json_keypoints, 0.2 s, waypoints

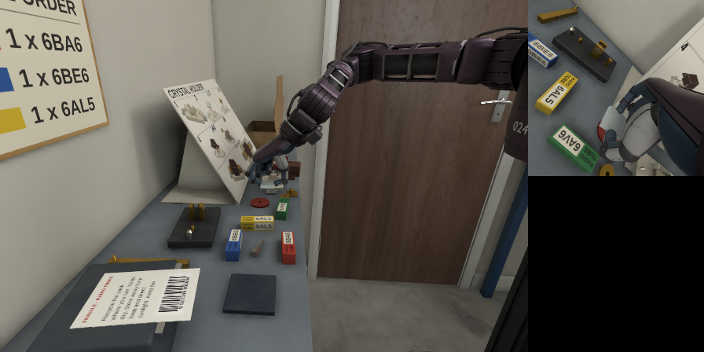R 548 -110 58, 0 0 -100, 100 0 0, 15, tips 14 20 91, 14 58 91, 6 37 54, -8 36 48, -18 35 44. Base. Camera 511 456 310, 7 -93 -37, -100 -8 0
{"arm": {"points": [548.0, -110.5, 178.1, 530.8, -110.5, 58.0, 566.2, -110.4, 58.1], "thumb": [14.1, 19.7, 90.6], "index": [14.5, 58.0, 91.5], "middle": [5.5, 37.4, 53.9], "ring": [-8.4, 35.7, 48.4], "little": [-18.4, 34.8, 44.1]}, "base": [0.0, 0.0, 0.000]}

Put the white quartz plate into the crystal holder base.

{"arm": {"points": [547.2, -219.9, 178.4, 536.8, -220.1, 58.4, 557.3, -219.6, 58.3], "thumb": [14.0, 23.2, 89.3], "index": [15.1, 53.7, 90.0], "middle": [5.5, 37.4, 53.8], "ring": [-8.4, 34.9, 49.0], "little": [-17.9, 33.9, 44.1]}, "base": [-0.1, 0.1, -0.001]}
